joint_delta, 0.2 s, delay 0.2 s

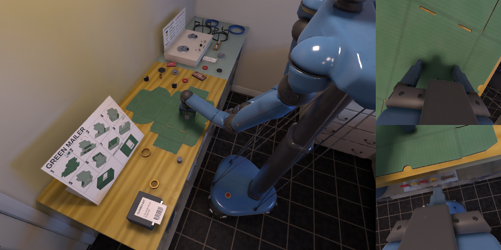R joints -52 -23 107 -30 -63 61, 329 -56 -10, 58 0 -82, 0 -100 0, 0. L joints -19 20 71 14 -82 -59, 539 -3 18, 6 -27 -96, -98 -21 0, 78. Torso joints 845. Base. Camera 208 802 1003, 23 -57 -79, -91 -41 3

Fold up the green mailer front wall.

R505502500503500494500 L507498497502501496502 T499 B500500499
